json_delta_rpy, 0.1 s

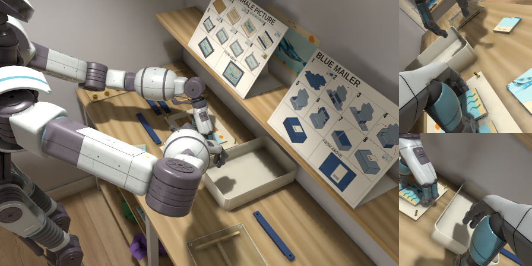R 619 -263 132, 0 1 -100, 100 1 0, 76, tips 21 9 153, 34 106 155, 9 106 155. L 723 -51 42, 9 10 -99, 2 99 11, 65, tips 22 -15 153, 33 -100 154, 9 -100 154. Base. Camera -12 -1177 1342, 39 62 -68, 87 -50 5

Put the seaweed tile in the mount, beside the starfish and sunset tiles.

{"left": {"position": {"x": -1.5, "y": -0.5, "z": -0.3}, "grip": 0.42}}
